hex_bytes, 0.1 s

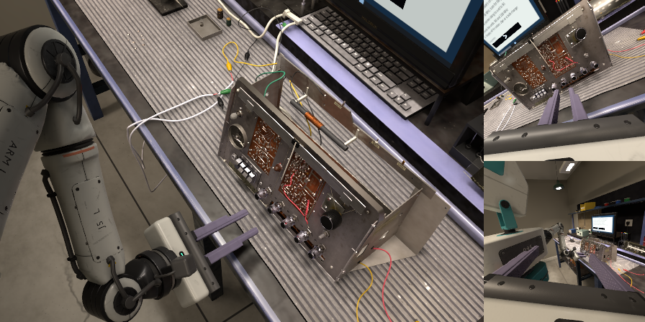R -37 347 -284, -21 7 97, 94 27 19, 128. L 7 684 363, 67 40 62, 49 38 -78, 24. Camera 748, 0 81 59, 100 0 0

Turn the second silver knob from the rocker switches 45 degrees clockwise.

8008008008008008000008027F97B380386E806801
